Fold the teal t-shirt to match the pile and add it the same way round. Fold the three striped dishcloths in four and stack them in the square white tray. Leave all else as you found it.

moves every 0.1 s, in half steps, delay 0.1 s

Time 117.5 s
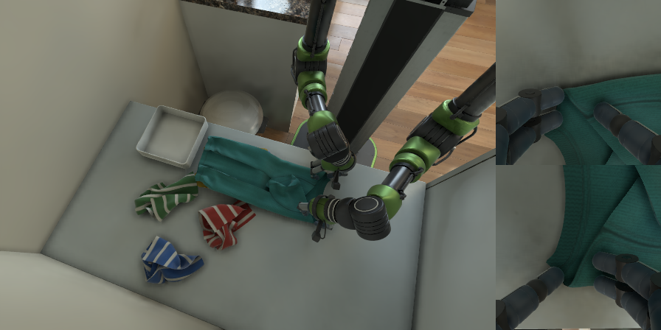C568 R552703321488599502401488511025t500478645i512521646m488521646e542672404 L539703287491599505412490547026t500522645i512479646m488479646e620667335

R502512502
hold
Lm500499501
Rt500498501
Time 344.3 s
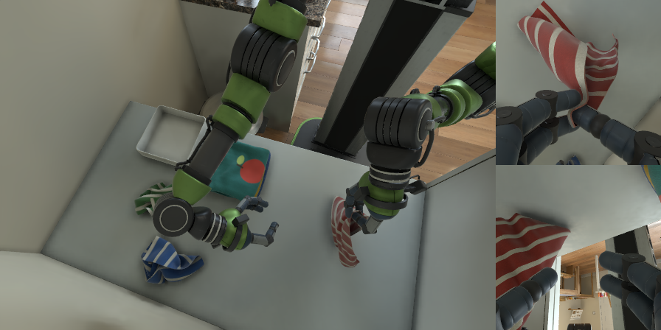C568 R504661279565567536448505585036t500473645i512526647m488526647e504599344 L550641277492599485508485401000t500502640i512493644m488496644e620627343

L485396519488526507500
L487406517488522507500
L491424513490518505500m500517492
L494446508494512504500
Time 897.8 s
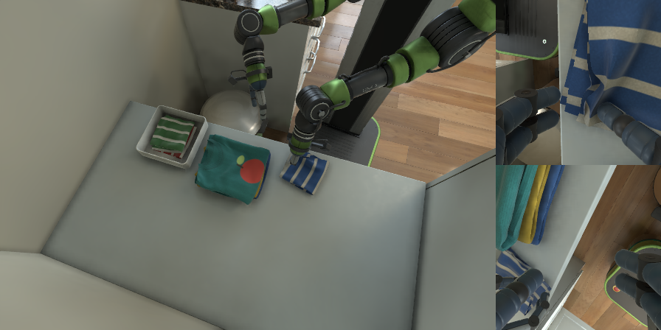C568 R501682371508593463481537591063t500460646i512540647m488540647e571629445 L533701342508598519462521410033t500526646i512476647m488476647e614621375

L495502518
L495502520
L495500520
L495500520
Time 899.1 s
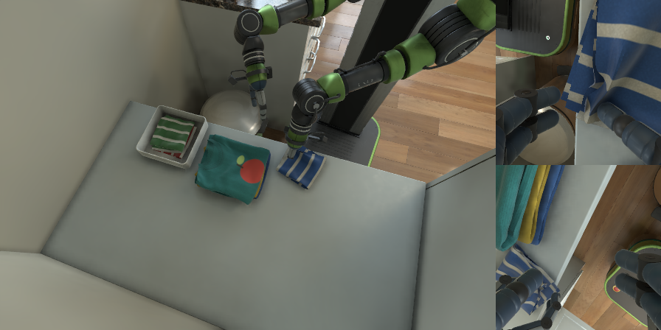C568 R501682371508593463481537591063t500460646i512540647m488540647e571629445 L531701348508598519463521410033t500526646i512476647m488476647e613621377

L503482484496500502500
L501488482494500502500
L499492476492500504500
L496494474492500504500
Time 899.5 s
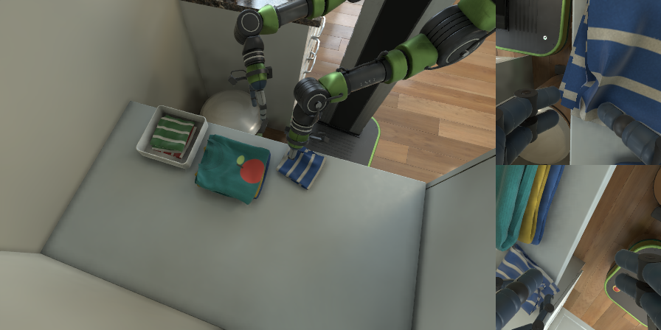C568 R501682371508593463481537591063t500460646i512540647m488540647e571629445 L531699345507598517463519409033t500526646i512476647m488476647e614622377

L494496472490500505500
L494496470490500505500
L492498470488500505500
L494498468488500505500
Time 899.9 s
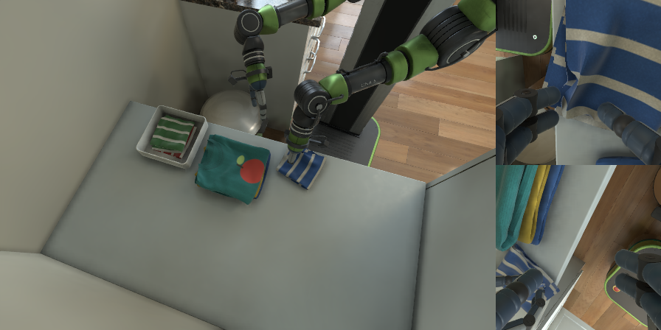C568 R501682371508593463481537591063t500460646i512540647m488540647e571629445 L530698341505599513462514408033t500526646i512476647m488476647e614621376

L494500470488500505500
L496500472490500505500
L498504474490500505500
L499508476490500505500
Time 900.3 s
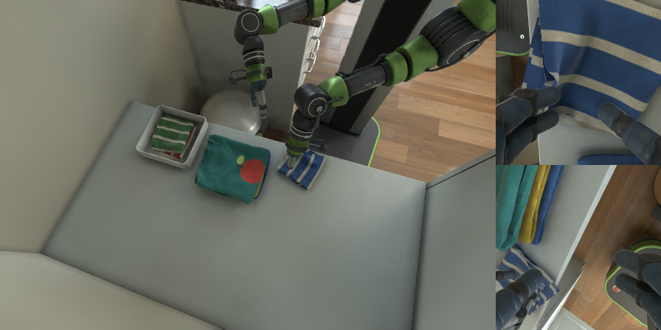C568 R501682371508593463481537591063t500460646i512540647m488540647e571629445 L528699336503600507462508408033t500526646i512476647m488476647e613621376

L501510480490500505500
L501508484
hold
L502502496
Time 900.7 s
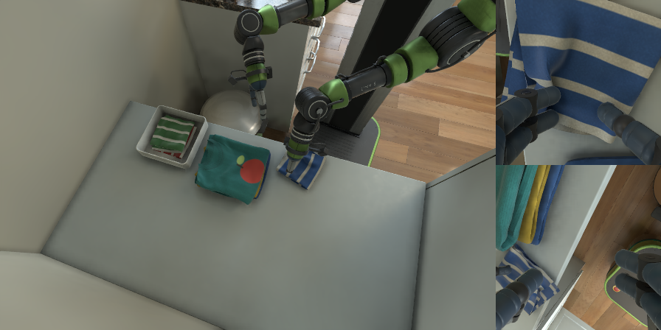C568 R501682371508593463481537591063t500460646i512540647m488540647e571629445 L528700332501600503462503408033t500526646i512476647m488476647e613621375

hold
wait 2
L502498500498498500500t500497499i500502499m500502499
L504498500498494498500t500492498i500506499m500506499
L506496502500488496500t500497499i500502499m500502499
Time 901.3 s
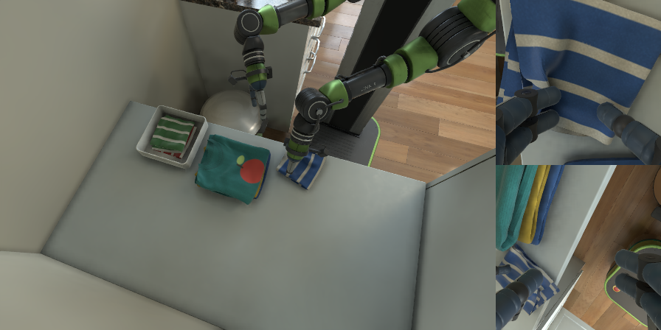C568 R501682371508593463481537591063t500460646i512540647m488540647e571629445 L528700332500600502462502407030t500524645i512477646m488477646e613621375

L508496502500482494500t500492498i500507499m500506499
L510496501500480492500t500503501i500499501m500499501
L510498501499478490500t500501501i500500501m500500501
L510498503499478490500t500500501i500501500m500501500
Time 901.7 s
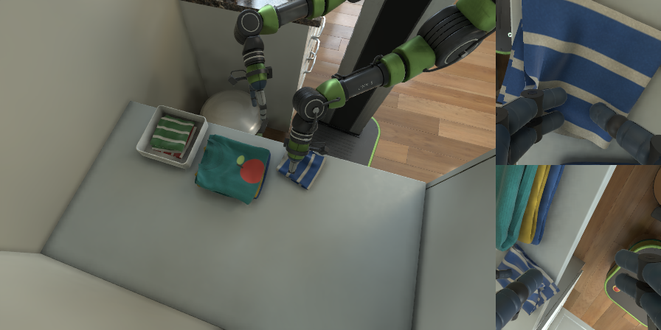C568 R501682371508593463481537591063t500460646i512540647m488540647e571629445 L529700332504600502471503404022t500520644i512481646m488480646e611620375

L508498504499478490500t500502501i500499500m500499500
L510500503501478490500t500501500m500500501
L510502503503478490500i500499500
L510502501505478490500
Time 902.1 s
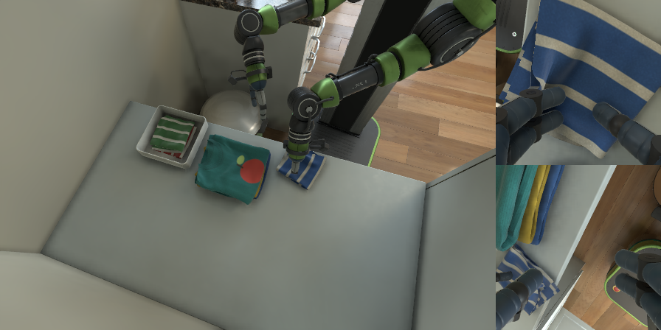C568 R501682371508593463481537591063t500460646i512540647m488540647e571629445 L530700332509600503482504402025t500521645i512480646m488480647e607618374

L508504502505480490500
L506506502507482490500m500500499
L506508502509484489500
L504512500510488493500t500500501
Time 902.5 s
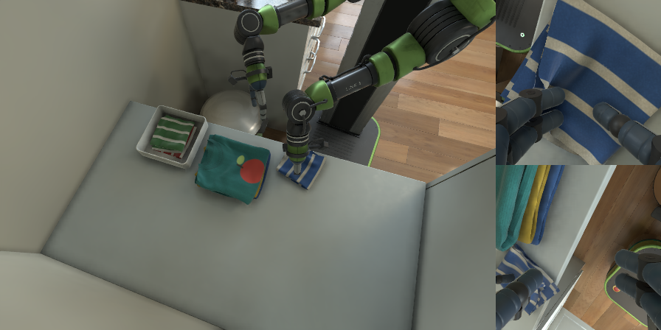C568 R501682371508593463481537591063t500460646i512540647m488540647e571629445 L531701333514599507493508401025t500522645i512480646m488480647e602614372

L504512500510492495500
L504510500
L502504502502498500500t500501500i500498500m500498500
L504502504498500500500
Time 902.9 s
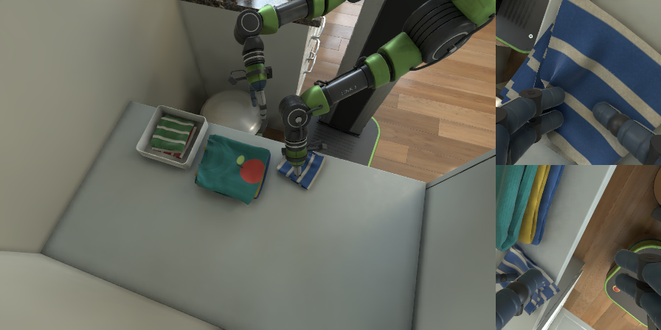C568 R501682371508593463481537591063t500460646i512540647m488540647e571629445 L531703333516598512498513401025t500522646i512480646m488480646e597610370

L502500508496500500500t500503499i500496500m500497500
L504500508494500500500t500503500
L502500508t500504500i500496500m500496500
L502500508496500500500
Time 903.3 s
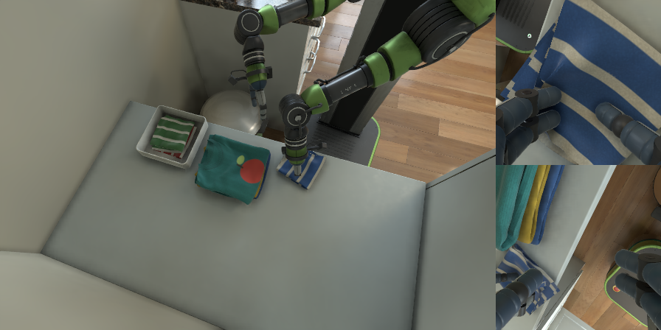C568 R501682371508593463481537591063t500460646i512540647m488540647e571629445 L531703333516598510498511401031t500524645i512477646m488477646e597611370

L502498508t500505500i500495500m500496500
L502498508496500500500t500505500
L502498508t500506500i500496500m500496500
L502498508t500505500
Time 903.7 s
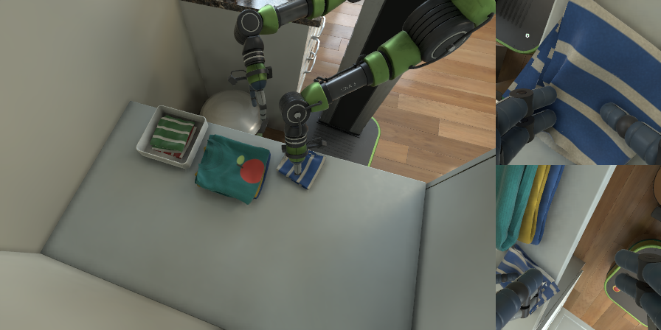C568 R501682371508593463481537591063t500460646i512540647m488540647e571629445 L531703334516598509498509400039t500529645i512472646m488473646e598611371

L502498508498500500500t500507500i500496500m500495500
L502498508
L502498508498500500500t500505500i500496500m500496500
L504500508
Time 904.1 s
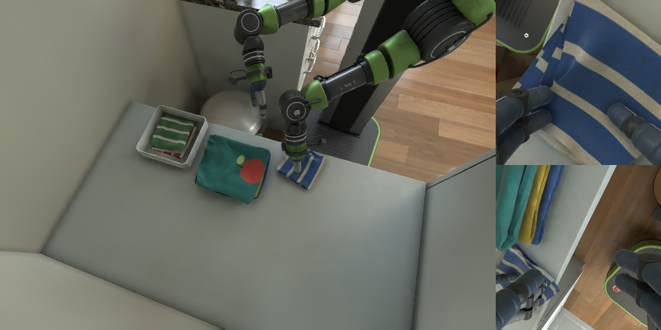C568 R501682371508593463481537591063t500460646i512540647m488540647e571629445 L531703335516598508498508400050t500535645i512469646m488468646e598612372

L504500508t500504500i500496500m500496500
L504500508498500500500t500501500
L502498508t500503500i500495500m500494500
L502498508
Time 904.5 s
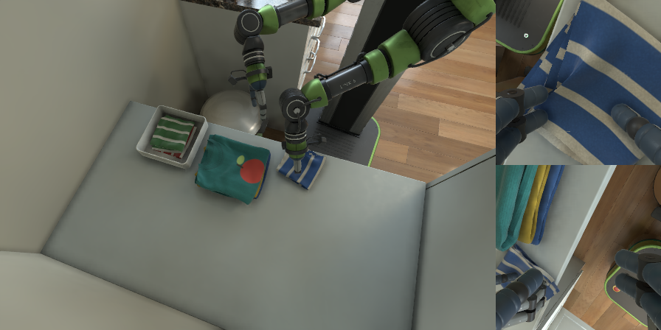C568 R501682371508593463481537591063t500460646i512540647m488540647e571629445 L532703336516598507498507400056t500538645i512465646m488465646e599612373

L502498508498500500500t500504500i500496500m500493500
L502498508m500494500
L502498508t500504500i500496500m500492500
hold
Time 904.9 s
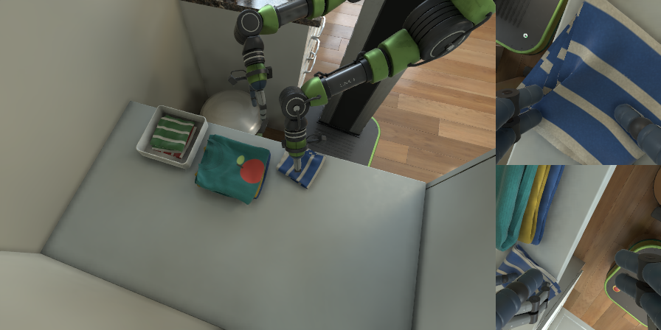C568 R501682371508593463481537591063t500460646i512540647m488540647e571629445 L532703337516599506498506400064t500541645i512461646m488460646e599613374

L502498506t500504500i500496500m500494500
L502498508498500500500m500498500
Lt500504500i500496500m500497500
L502496504500500502500m500499500
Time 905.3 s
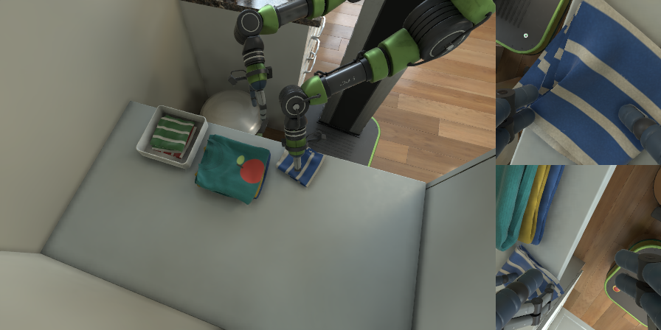C568 R501682371508593463481537591063t500460646i512540647m488540647e571629445 L532703338516599505498506400072t500545645i512457646m488454646e600613374

L502492502504500502500
L502486502m500501500
L504480504
L504474504500500500500
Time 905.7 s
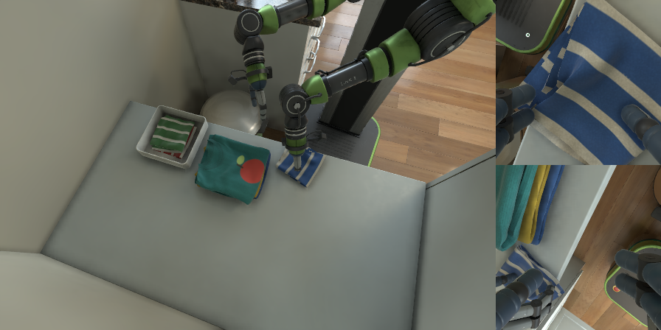C568 R501682371508593463481537591063t500460646i512540647m488540647e571629445 L531702339515599507498507400076t500547645i512455646m488454646e600614374

L504470504498500500500
L502474502
L502484502498500500500
hold
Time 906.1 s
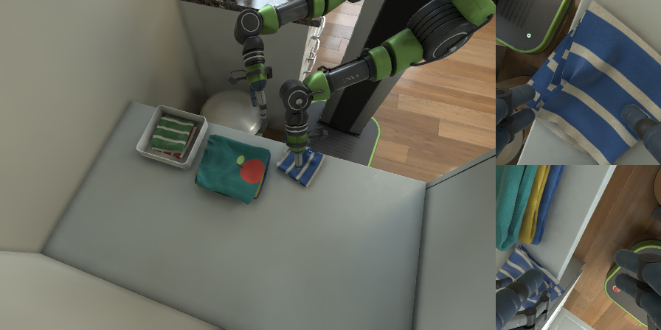C568 R501682371508593463481537591063t500460646i512540647m488540647e571629445 L532698339515599506498507400076t500547645i512455646m488454646e603615375

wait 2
L502498500t500491500i500509500m500509500
L502498500498502500500t500487500i500513500m500512500
Lt500488500i500512500m500512500
L500498500498504502500t500488500i500512500m500512500
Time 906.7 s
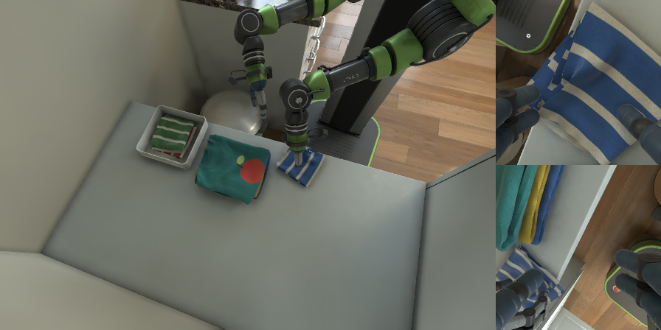C568 R501682371508593463481537591063t500460646i512540647m488540647e571629445 L532698339516599506498506400062t500540645i512461646m488461646e603616375

L500496498500506502500i500507500m500507500
L500496498500508504500t500492498i500506499m500506499
L500496498500508504500t500498500i500502500m500502500
L500498498498508504500t500497501i500504501m500504501
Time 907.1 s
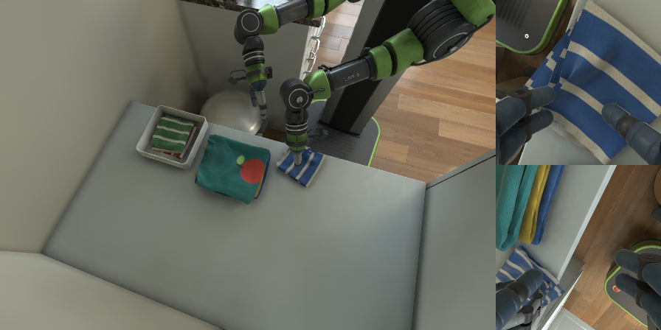C568 R501682371508593463481537591063t500460646i512540647m488540647e571629445 L531698339515599505495506400040t500528645i512472646m488471646e604616376

L498496496498508504500t500493499i500505500m500506500
L498498496498510504500t500480493i500515496m500515496
L498498496500510504500t500497499i500503499m500503499
L500498496500510504500t500506502i500497501m500497501
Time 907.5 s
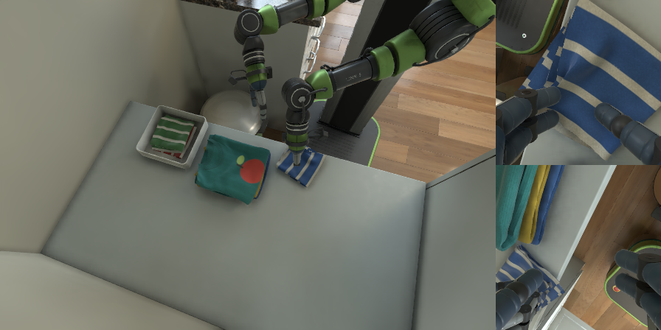C568 R501682371508593463481537591063t500460646i512540647m488540647e571629445 L531697338513599504490505401024t500519643i512479645m488479646e605617376

L500498496500510504500t500511504
L500498496498508506500
L500498496498508506500
L500498496498508506500
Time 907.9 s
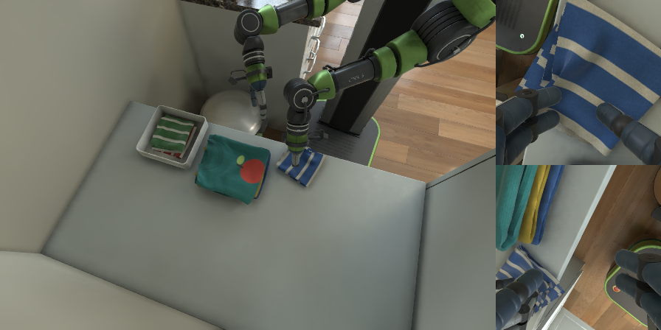C568 R501682371508593463481537591063t500460646i512540647m488540647e571629445 L530697337511599503485505401031t500525645i512477646m488476646e607618376

L500498496498510504500
L500498496498510504500
L500498496500510504500
L500498494500510504500
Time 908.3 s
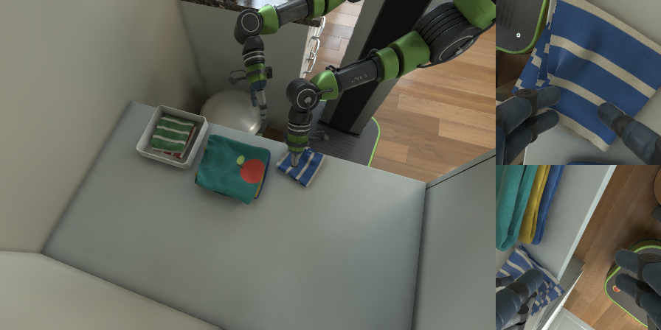C568 R501682371508593463481537591063t500460646i512540647m488540647e571629445 L530697337509600502480503402032t500525645i512476646m488476646e609619376

L500500494500510504500
L498500494500510504500
L498500494500510504500
L498500492500510504500
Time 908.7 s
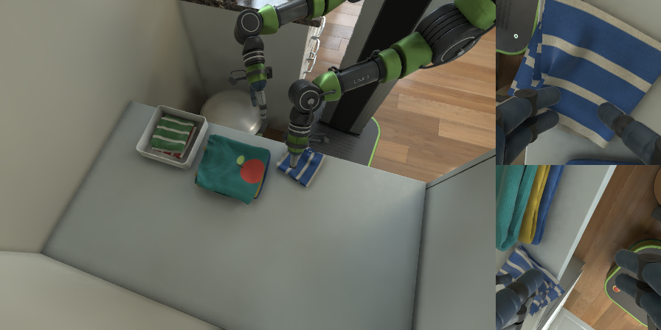C568 R501682371508593463481537591063t500460646i512540647m488540647e571629445 L529697336507600501475503403032t500525645i512476646m488476646e610620376

L500502492500510504500
L500502492500508506500
L500504492500508506500
L502504494500508506500
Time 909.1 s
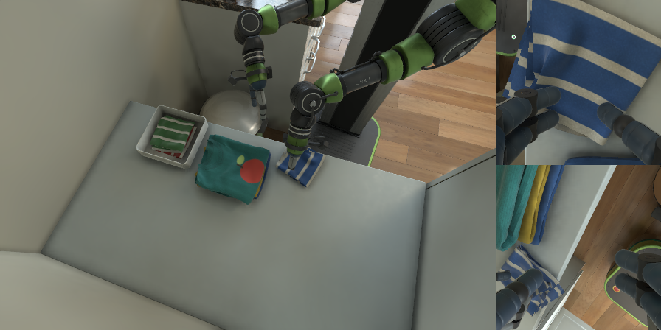C568 R501682371508593463481537591063t500460646i512540647m488540647e571629445 L528698334505600501470503405032t500525645i512476646m488476646e611620376

L502504496500510504500
L502504496500510504500
L500504498500510504500
L500506498500508504500
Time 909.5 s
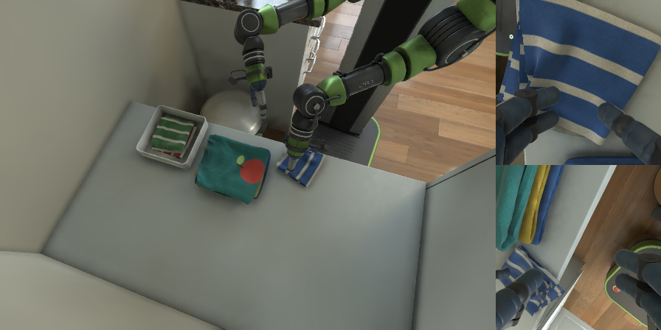C568 R501682371508593463481537591063t500460646i512540647m488540647e571629445 L528699333503600501465502406032t500525645i512476646m488476646e612621376

L502510500
L502516500
L504518502
L502518500
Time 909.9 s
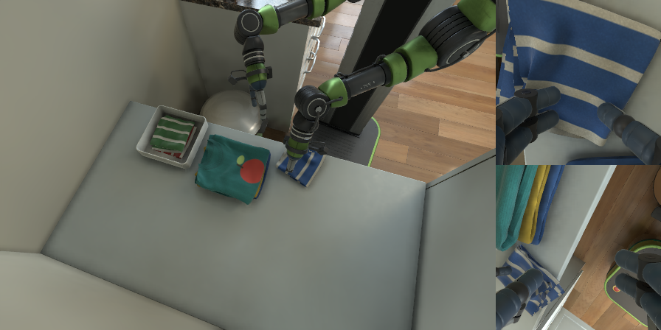C568 R501682371508593463481537591063t500460646i512540647m488540647e571629445 L528700333501600501462502407032t500525645i512476646m488476646e613621376

L502516500
L502514500
hold
L502506502
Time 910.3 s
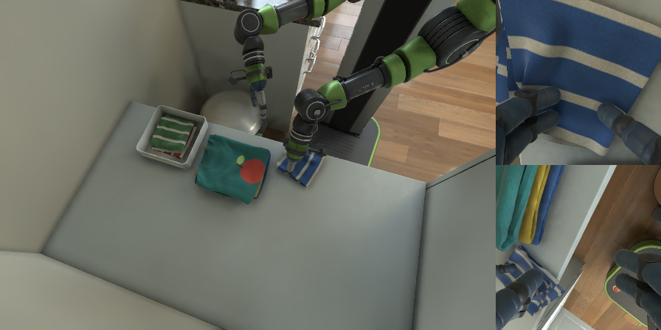C568 R501682371508593463481537591063t500460646i512540647m488540647e571629445 L528703333501600501462502407032t500525645i512476646m488476646e612620375

L504502504500502500500
L504500506500504500500
L506500508500508500500
L507500510500510500500
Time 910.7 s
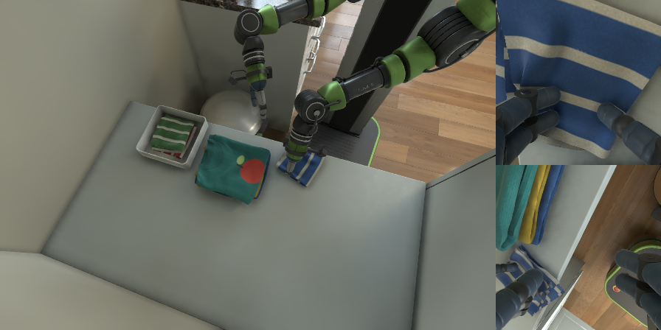C568 R501682371508593463481537591063t500460646i512540647m488540647e571629445 L528704333501600501461502408032t500525645i512476646m488476646e612620375

L509500512500512500500
L509500514500514500500
L509500514500514500500
L509500514500514500500
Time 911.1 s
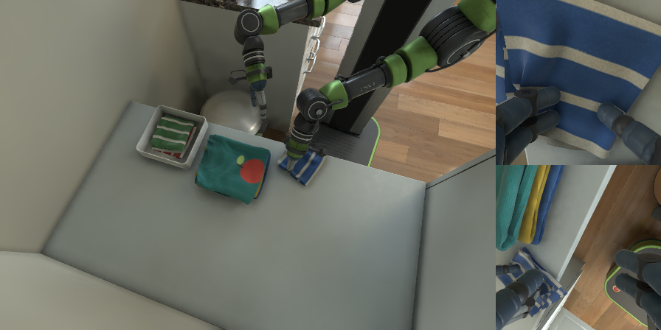C568 R501682371508593463481537591063t500460646i512540647m488540647e571629445 L529704335501600501456502410032t500525645i512476646m488476646e614622376

L509498514500514500500m500499500
L509498514500512500500
L509500514500512500500
L509500514500512500500
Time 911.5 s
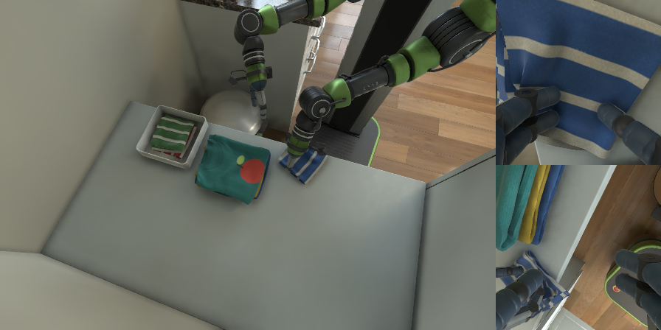C568 R501682371508593463481537591063t500460646i512540647m488540647e571629445 L530704337502600501450502414033t500526645i512476646m488476646e616623377

L507500514500514502500
L507500514500514502500
L507500512500512502500
L506500508500508500500m500499501
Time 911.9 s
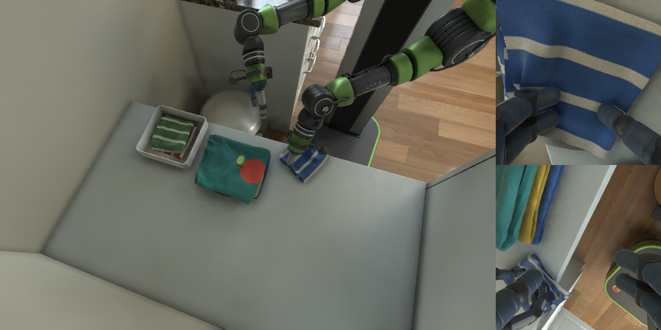C568 R501682371508593463481537591063t500460646i512540647m488540647e571629445 L531704339501600501444502417033t500526645i512476646m488476646e619624378

hold
hold
hold
L502496502
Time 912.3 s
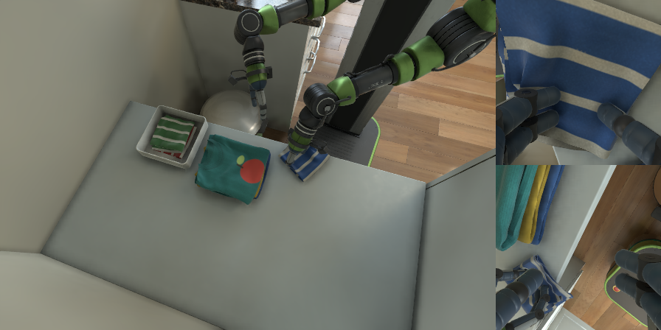C568 R501682371508593463481537591063t500460646i512540647m488540647e571629445 L531704339502600501441502419032t500526645i512476646m488476647e620624379

L502492500m500498500
L502486500
L502480500
L504472502m500501500
L508464502m500501500
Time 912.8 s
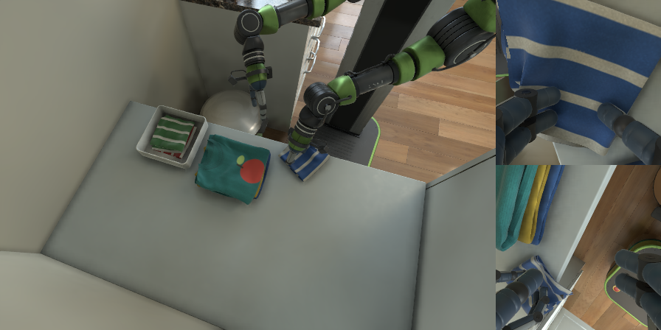C568 R501682371508593463481537591063t500460646i512540647m488540647e571629445 L531703339501600501441502419033t500526645i512476646m488474647e620625379

L512464501
L520468499498498502500
L534464498496494502500
L550454497492490504500
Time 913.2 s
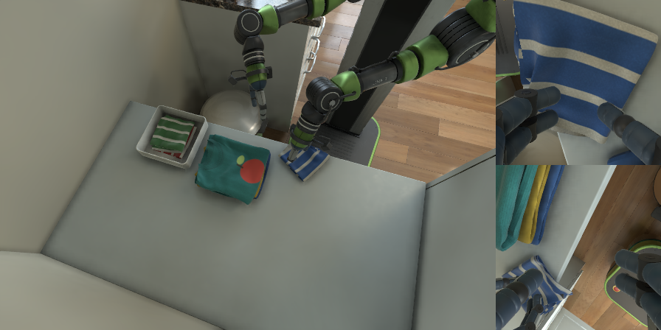C568 R501682371508593463481537591063t500460646i512540647m488540647e571629445 L532698339501600501441501419033t500526645i512476646m488475647e623626379

L566446496490486507500
L578444497488484507500
L586448499488484507500
L592454501488484507500
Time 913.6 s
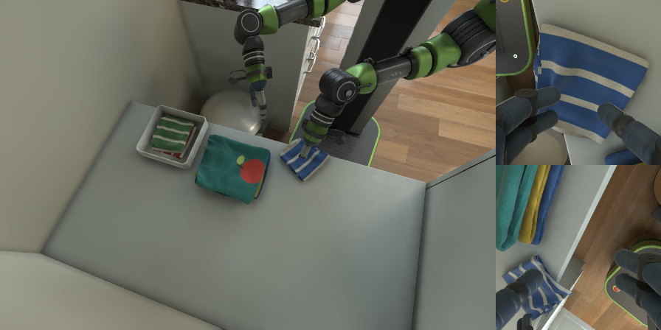C568 R501682371508593463481537591063t500460646i512540647m488540647e571629445 L541690339498600496446496416033t500526645i512476646m488475647e633629383

L594460505490484505500
L597464506490484505500
L599466510490484505500
L603468514490484503500
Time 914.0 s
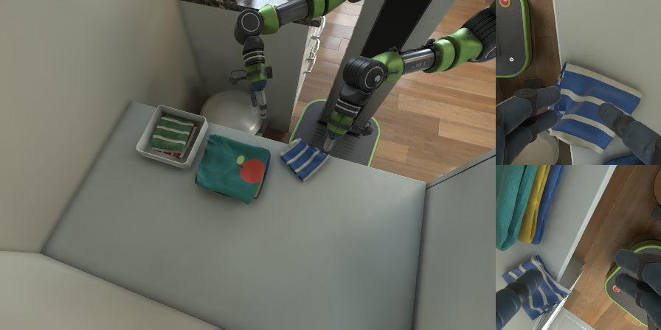C568 R501682371508593463481537591063t500460646i512540647m488540647e571629445 L554684339495599491454489412033t500526645i512476646m488475647e647631387

L605472516490484503500
L605476518490484503500
L605480518490484505500
L603482518490484505500
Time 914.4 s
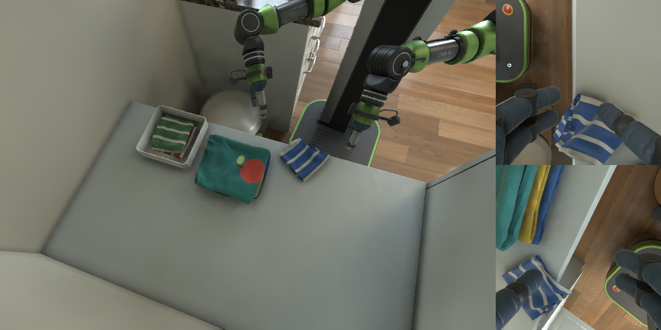C568 R501682371508593463481537591063t500460646i512540647m488540647e571629445 L570679341494599485462484409033t500526645i512476646m488475647e662630392

L603486516490484505500
L603488516490484503500
L603490516490484503500
L603492516492486500500
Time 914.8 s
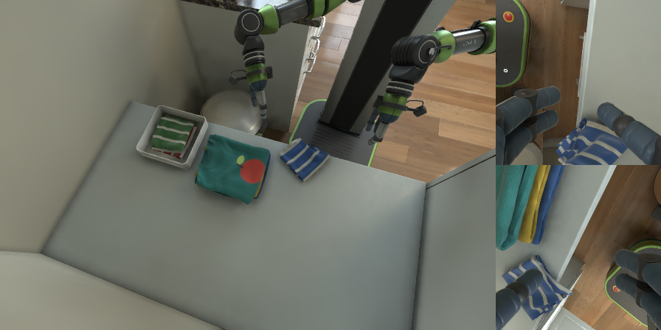C568 R501681371508593463481537591063t500460646i512540647m488540647e571629445 L586677343493598479470478407033t500526645i512476646m488475647e677627397

L597494516492486500500
L589496515492488500500
L571498512494490500500
L553498509496492500500
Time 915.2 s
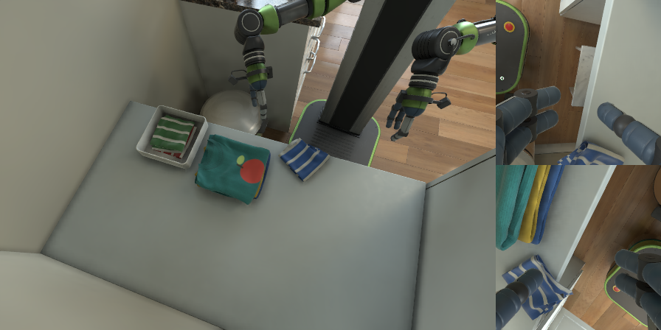C568 R501681371508593463481537591063t500460646i512540647m488540647e571629445 L601676345494597475477474406033t500526645i512476646m488475647e691622400

hold
L514500503
hold
hold
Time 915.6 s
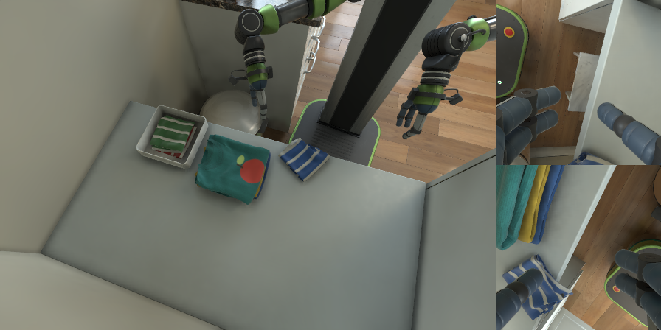C568 R501681371508593463481537591063t500460646i512540647m488540647e571629445 L608676346495596473481472406033t500526645i512476646m488475647e697619402

hold
hold
hold
L498500502
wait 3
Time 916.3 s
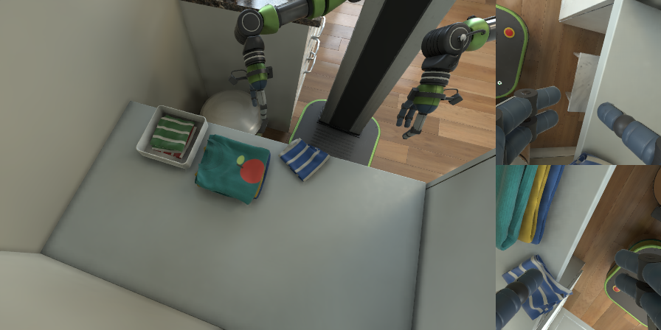C568 R501681371508593463481537591063t500460646i512540647m488540647e571629445 L608676346495596473481472406033t500526645i512476646m488475647e697619402

hold
R504498498500502500500t500491500i500508500m500508500
R506498494t500486500i500513500m500513500
R511498487502504500500
R517498481504504502500
R524500473508506502500
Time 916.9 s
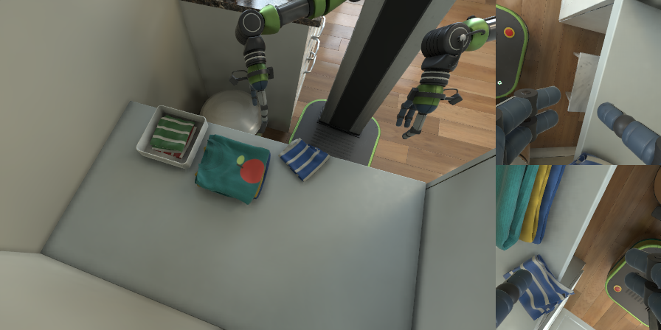C568 R502681370507593464482537591085t500448646i512551647m488550647e571629446 L608676346495596473481472406033t500526645i512476646m488475647e696619401

R530500464510506501500
R538500460512508501500
R542500460512508503500
R546500461512510503500
